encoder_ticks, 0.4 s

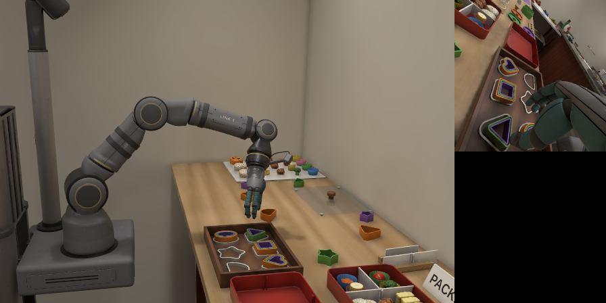R joints -11 35 -14 74 -24 92 121, 497 -81 96, -1 0 -100, -49 -87 1, 47, tips 12 9 104, 18 69 105, 3 69 106. Torso joints 477. Base. Camera 198 -1232 547, 18 95 -24, 98 -19 1
1921,2445,1891,2884,1772,3091,3423,47,12,9,104,18,69,105,3,69,106,477,0,0,2048

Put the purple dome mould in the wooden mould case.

1921,2441,1889,2871,1770,3108,3413,48,12,10,104,18,70,105,3,70,106,477,0,0,2048
